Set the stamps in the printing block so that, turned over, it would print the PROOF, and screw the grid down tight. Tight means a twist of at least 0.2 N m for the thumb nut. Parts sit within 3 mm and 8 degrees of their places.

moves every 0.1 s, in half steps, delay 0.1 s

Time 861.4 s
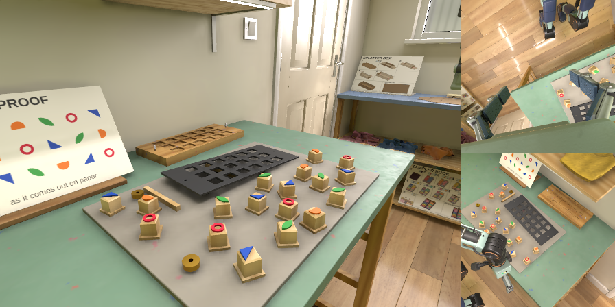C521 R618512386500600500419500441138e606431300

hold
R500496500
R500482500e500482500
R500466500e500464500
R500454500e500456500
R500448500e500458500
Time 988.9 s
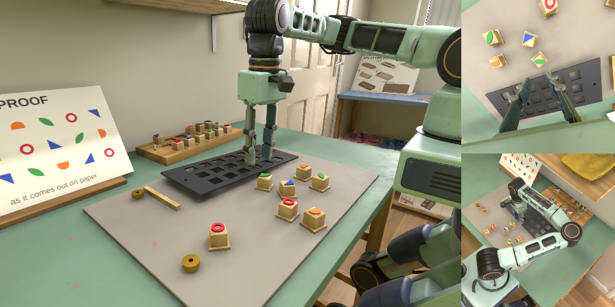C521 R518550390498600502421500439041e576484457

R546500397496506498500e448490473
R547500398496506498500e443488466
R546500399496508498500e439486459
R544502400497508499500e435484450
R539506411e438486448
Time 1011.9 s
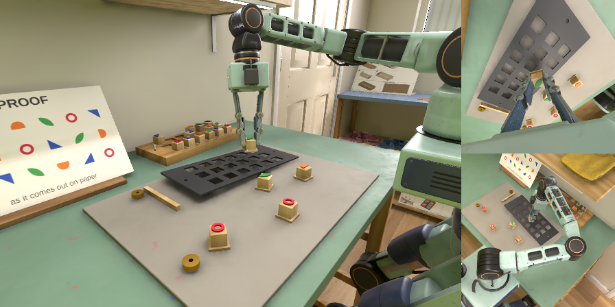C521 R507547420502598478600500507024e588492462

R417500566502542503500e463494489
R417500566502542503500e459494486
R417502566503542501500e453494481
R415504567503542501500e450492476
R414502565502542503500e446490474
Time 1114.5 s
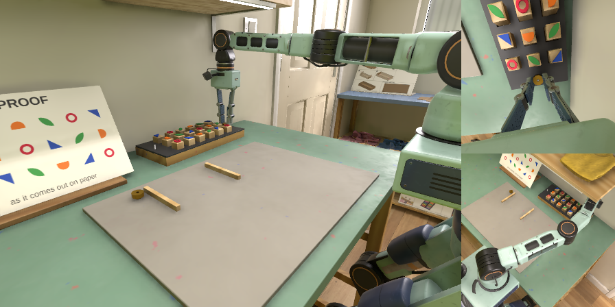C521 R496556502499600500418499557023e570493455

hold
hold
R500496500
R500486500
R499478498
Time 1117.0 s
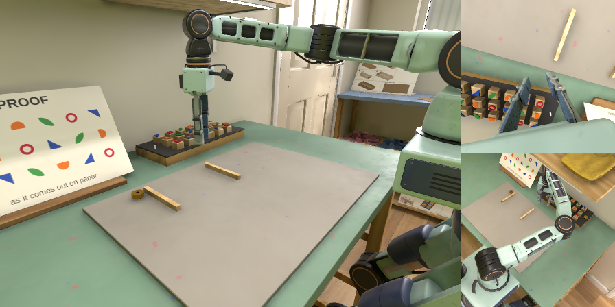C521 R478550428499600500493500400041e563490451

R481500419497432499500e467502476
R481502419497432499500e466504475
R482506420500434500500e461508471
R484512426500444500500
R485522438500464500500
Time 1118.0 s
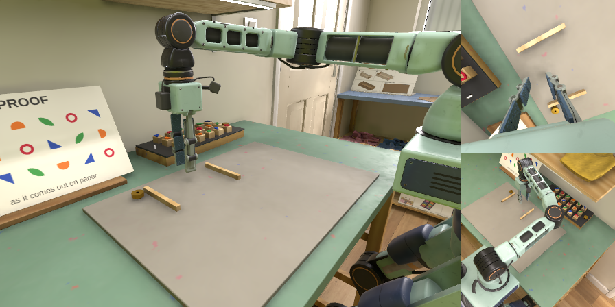C521 R472555400500600500559500419041e550493441

hold
hold
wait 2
R499502498
hold
hold
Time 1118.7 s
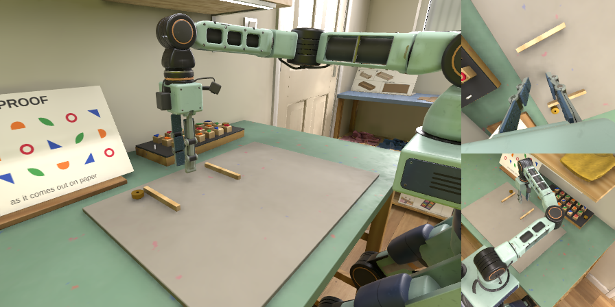C521 R472556400500600499559500419041e550493441

hold
B500501500
B500506500
B500513500
B500520500
B501526500
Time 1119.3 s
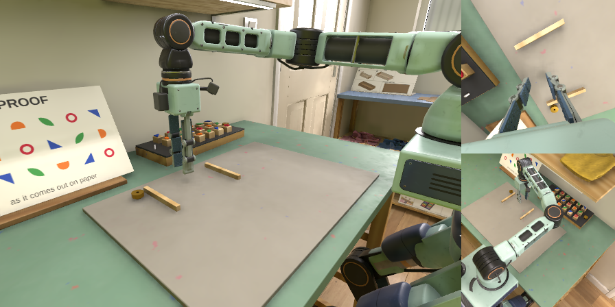C521 R469556397499600499559500419041e547493437

B501530500
B501532500
R500500500 B500533500
B500532500
B500529500
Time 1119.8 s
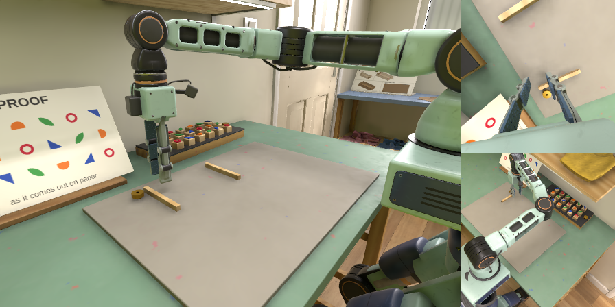C521 R457556385500600499559500419041e535493425

B501524499
B501519499
B500512500
B500505500
hold
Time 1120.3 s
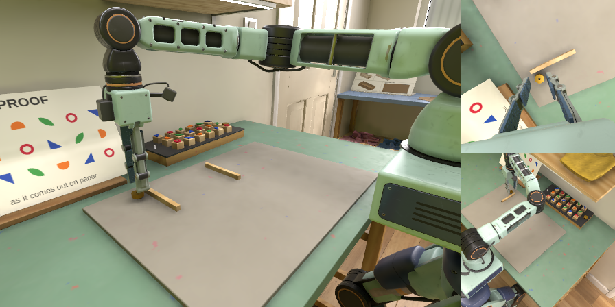C521 R450556378500600499559500419041e528493418

hold
hold
hold
hold
R498502497
R496504493
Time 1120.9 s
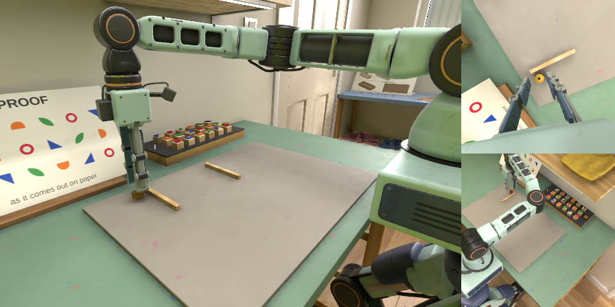C521 R450556378499600499559500419041e528493418

R497510495
R499518498
R501522502
R501522502
R500512500
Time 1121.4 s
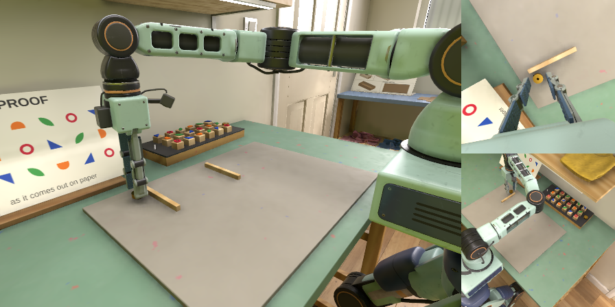C521 R449560377500600499559500419041e528495418

R499504498500500500472
hold
hold
R501500502
hold
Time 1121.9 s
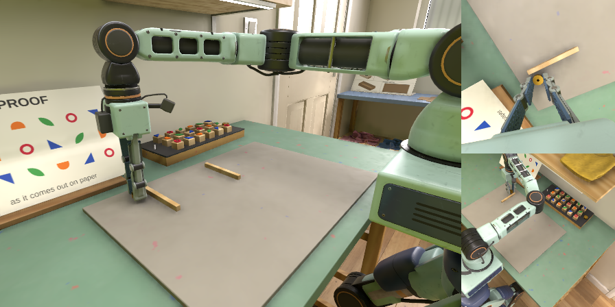C521 R449561377500600499559500419024e528495418

hold
R500498500
R500484500
R503468501e504488502
R513458508500498500500e511486509
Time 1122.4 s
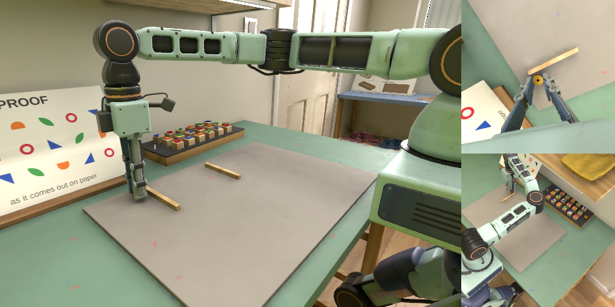C521 R450559377500600499559500419024e528494418

R528460520500492500500e523482520
R549470537500476500500e545486537
R566484555500462500500e562496550
R567496571499456498500e571504551
R558500582501452497500e569506545
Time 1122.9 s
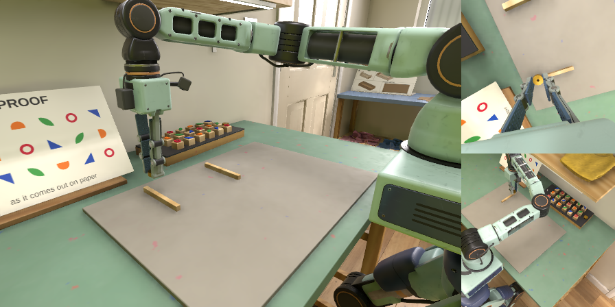C521 R461551387498600500574501433024e542492429

R533500591501452497500e556506532
R508500598502452499500e538506520
R484502598502452499500e512506507
R465500591502452499500e492500496
R448500588502450499500e469494482
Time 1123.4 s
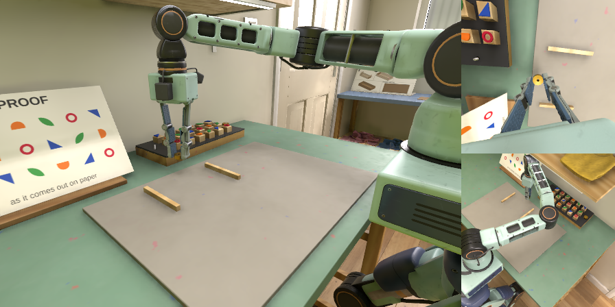C521 R465551412500600499596500473024e550493433

R438502583501450502500e456494474
R432500577502452503500e446494466
R431496573505456504500e438492458
R440498562504468502500e437494453
R450498548504480502500e444494453
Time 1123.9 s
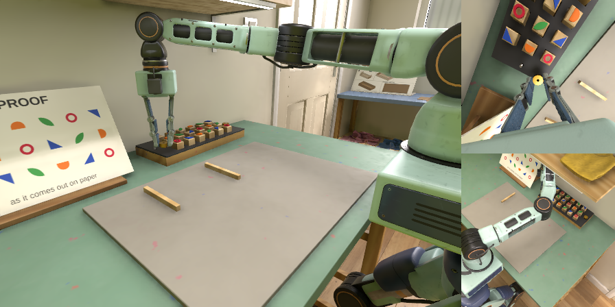C521 R449551434500600498599500516024e534492423

R467498530
R483498514
hold
hold
hold
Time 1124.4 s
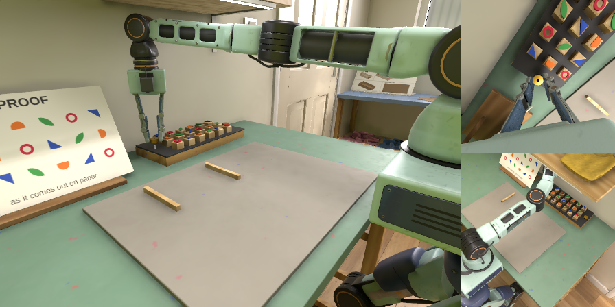C521 R443551439499600500598501521024e529491418

hold
R499502498
R498504497
R499506498
R500510500
R500512500
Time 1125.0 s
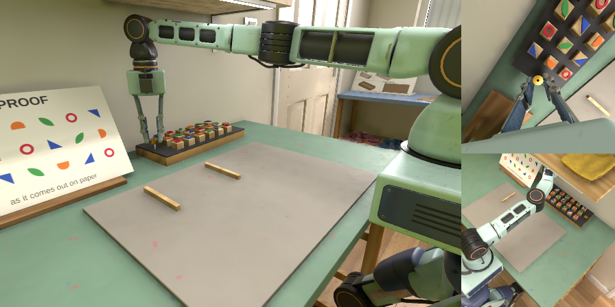C521 R443552439499600500598501521024e529491418

R500512500
R500510500
R500510500
R500506500
hold
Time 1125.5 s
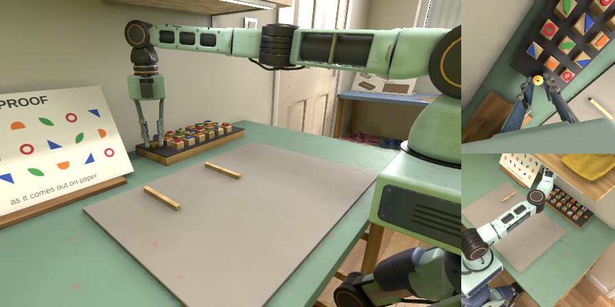C521 R443555439499600500598501521024e529493419

hold
R500504500500528500500
R500504500500560500500
R500504500500582500500e501504502
R500504500498594501500
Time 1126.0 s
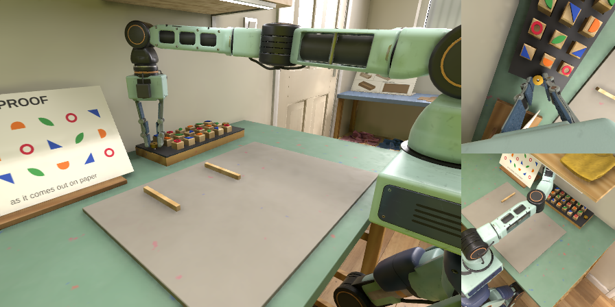C521 R443555439499600500599501483024e529493419

R500502500498602501500e499506503
R500502500499606498500
R500502500499602498500
R502502499500602500500e501502502
R502502499500602500500
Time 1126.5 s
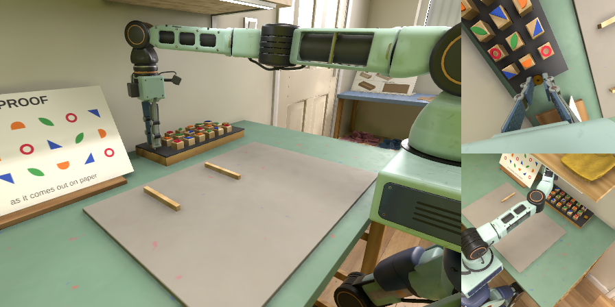C521 R443555439499600500542500409024e529493419

R502502499497602499500
R502502499497604499500e497502499
R502502499499602498500
R501502497499602498500e501506497
R501502497500604500500
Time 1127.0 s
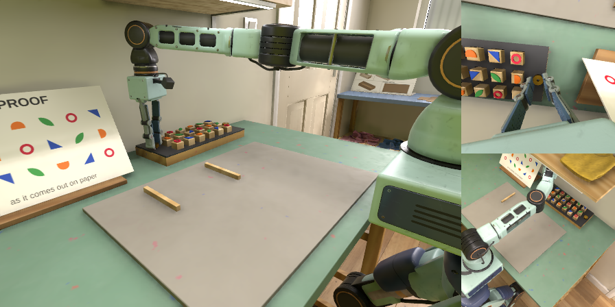C521 R443555439499600500449499414024e529493418

R501502497498602501500
R501502497497602499500e500504500
R501502497497604499500
R501502497500602500500
R501502497500602500500e498504501
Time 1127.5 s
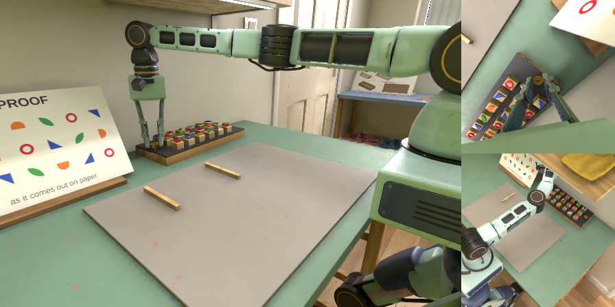C521 R443555439499600500400499493024e529493419

R501502497498598501500
R501502497498574501500
R499502496500544500500
R498502497500522500500
hold
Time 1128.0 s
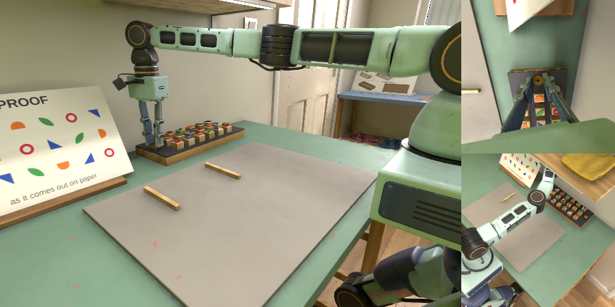C521 R443555439499600500413499550024e529493419

hold
R500500500500500500500
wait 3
R500500500500500500510
R500500500500500500508
hold
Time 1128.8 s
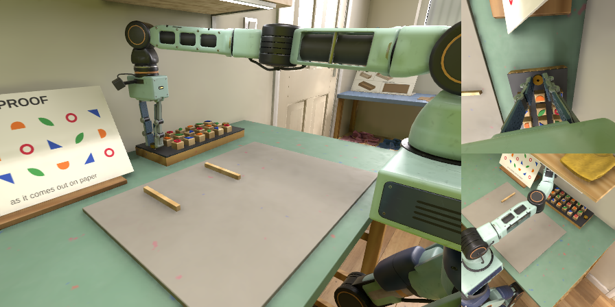C521 R443555439499600500414500551032e529493419

hold
R500500500500498500500
R499500498500474500500
R499502498500446500500
R499502498500424500500
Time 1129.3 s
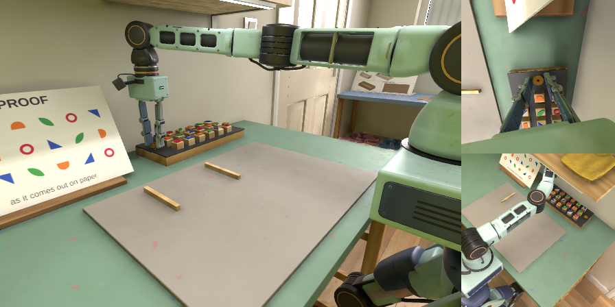C521 R443555439499600500408499539032e529492419

R500500500500408500500e500502500
R500498500500400500500
R500500500500396500500
R500500500500396500500e500502500
R500500500500398500500
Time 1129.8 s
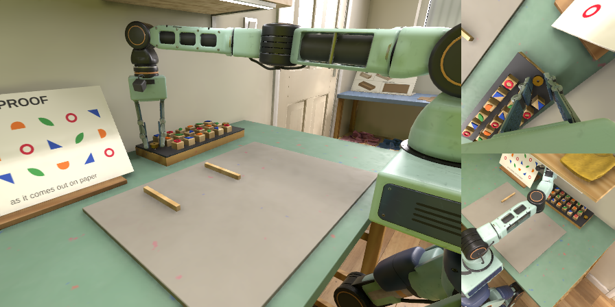C521 R443555439499600500412499452032e529492419

R500500500500398500500
R501500502500398500500e497502499
R500500500500396500500
R500502500500398500500
R500500500502400499500e498504497
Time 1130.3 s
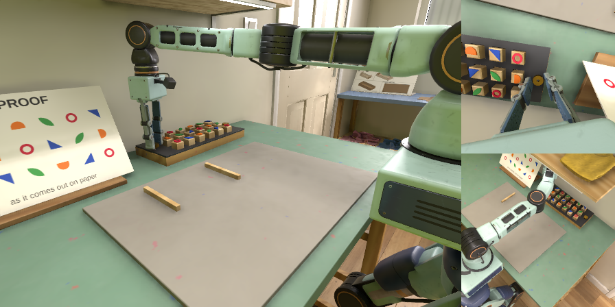C521 R443555439499600499490499400032e529492419

R500498500502398499500
R499500498500396500500
R500500500500398500500e503502501
R500500500500398500500
R500502500500398500500
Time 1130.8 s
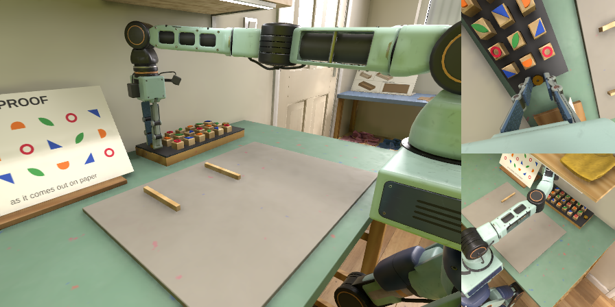C521 R443555439500600499577500436032e528492418

R500500500501398502500e505502504
R500500500501398502500
R500500500500398500500
R500498500500398500500e497498499
R500500500500396500500
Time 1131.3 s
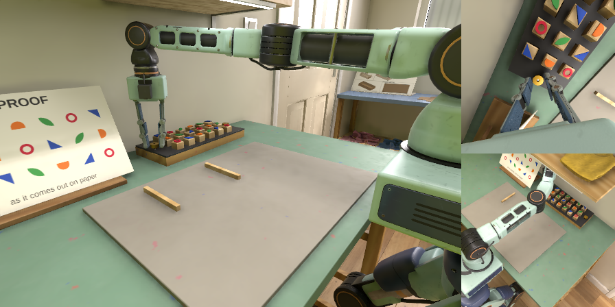C521 R443555439499600499596501526032e529492419

R500500500500400500500e500504500
R500500500500422500500
R500502500500448500500
R500502500500474500500
hold
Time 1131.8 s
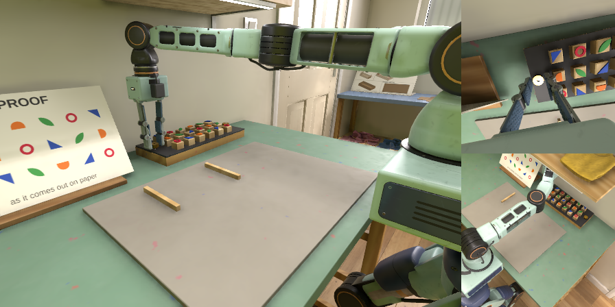C521 R443555439500600499556501583032e529492419

hold
R500500500500500500481
hold
hold
hold
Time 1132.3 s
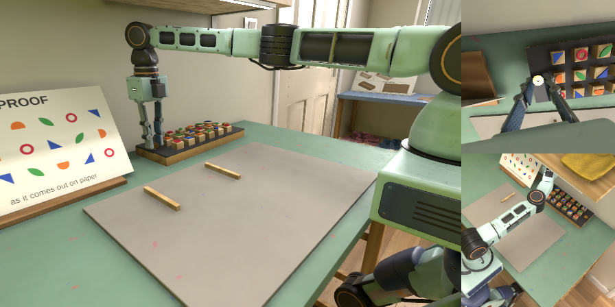C521 R443555439500600499554501584024e529492419

hold
hold
R499500498500502500500
R499500498500524500500
R499500498500552500500
